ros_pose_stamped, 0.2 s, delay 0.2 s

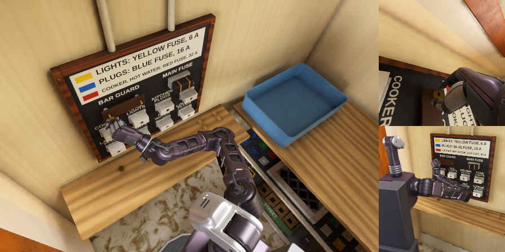R 558 -95 1196, 97 -26 0, 21 79 57, 12, tips 15 22 104, 14 54 105, 5 38 53, -8 35 47, -18 34 43. Base. Camera 95 136 1906, 31 -46 -83, -76 -65 8
pose: {position: {x: 0.5575, y: -0.0953, z: 1.1955}, orientation: {x: 0.297, y: 0.641, z: 0.123, w: 0.697}}
gripper: {position: 0.0117}
thumb: {thumb_x: 0.0154, thumb_y: 0.0216, thumb_z: 0.1043}
index: {index_x: 0.0144, index_y: 0.0538, index_z: 0.1047}
middle: {middle_x: 0.0052, middle_y: 0.0380, middle_z: 0.0526}
ring: {ring_x: -0.0083, ring_y: 0.0350, ring_z: 0.0472}
little: {little_x: -0.0183, little_y: 0.0341, little_z: 0.0432}
base: {forward: 0.0000, left: 0.0000, turn_left: 0.000}

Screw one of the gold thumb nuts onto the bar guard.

pose: {position: {x: 0.5498, y: -0.0938, z: 1.1959}, orientation: {x: 0.297, y: 0.641, z: 0.123, w: 0.697}}
gripper: {position: 0.0000}
thumb: {thumb_x: 0.0171, thumb_y: 0.0474, thumb_z: 0.0949}
index: {index_x: 0.0168, index_y: 0.0297, index_z: 0.0945}
middle: {middle_x: 0.0052, middle_y: 0.0380, middle_z: 0.0525}
ring: {ring_x: -0.0083, ring_y: 0.0351, ring_z: 0.0469}
little: {little_x: -0.0180, little_y: 0.0341, little_z: 0.0432}
base: {forward: 0.0001, left: 0.0000, turn_left: 0.000}
